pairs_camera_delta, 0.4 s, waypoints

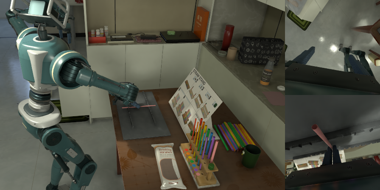R -31 72 1761, 72 50 48, -20 -52 83, 5. L -547 -396 1891, -4 85 52, 66 42 -62, 110. Base. Camera 1766, 4 -85 -52

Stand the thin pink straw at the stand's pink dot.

R: position x=+19 y=-39 z=-65 rotation rx=+12.3 ry=+10.7 rz=+9.8 grip=-5 | base forward=+0 left=+0 turn_left=+0.0
